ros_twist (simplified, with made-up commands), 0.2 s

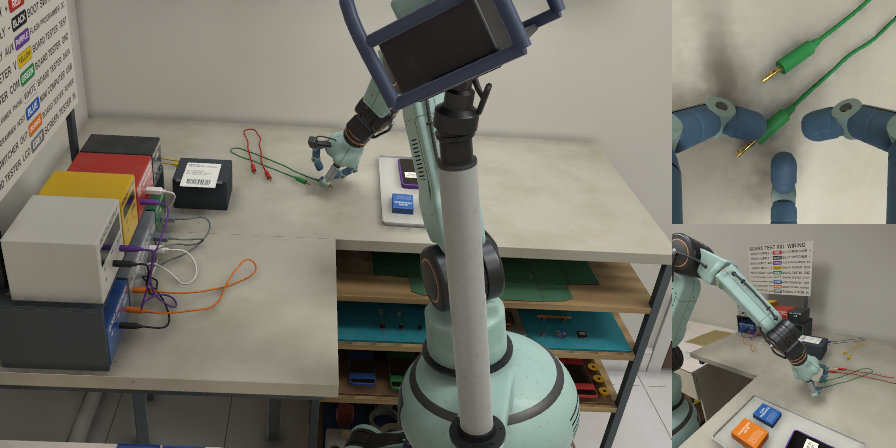R 360 -415 874, 51 -20 -84, 8 -96 27, 26, tips 0 -21 132, 18 11 133, -18 10 132. Base. Camera -117 1117 1683, 24 -83 -51, -95 -31 6

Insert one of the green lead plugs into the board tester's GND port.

twist: {linear: {x: 0.012, y: -0.007, z: -0.058}, angular: {x: 0.00, y: 0.00, z: 0.00}}
gripper: {position: 0.026}
thumb: {thumb_x: 0.000, thumb_y: 0.000, thumb_z: 0.000}
index: {index_x: 0.000, index_y: 0.000, index_z: 0.000}
middle: {middle_x: 0.000, middle_y: 0.000, middle_z: 0.000}
cmd_vel: {linear: {x: 0.000, y: 0.000}, angular: {z: 0.00}}
